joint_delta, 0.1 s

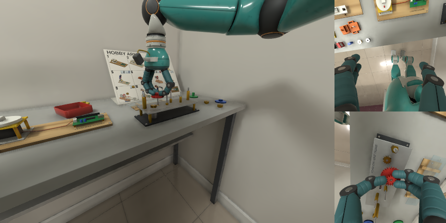R joints 101 59 -62 96 85 -95 30, 552 -166 857, 5 -2 -100, 87 49 3, 11, tips 0 -15 128, 12 12 130, -12 14 130. L joints 134 81 -68 126 -55 100 -10, 354 181 1042, -1 0 -100, 0 -100 0, 126, tips 0 75 145, 12 -74 147, -12 -74 147. Torso joints 376. Base. Camera 179 -38 939, 86 -38 -34, -40 -91 0

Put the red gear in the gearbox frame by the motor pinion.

R495499498500495505500489t500505498i500496498m500496497
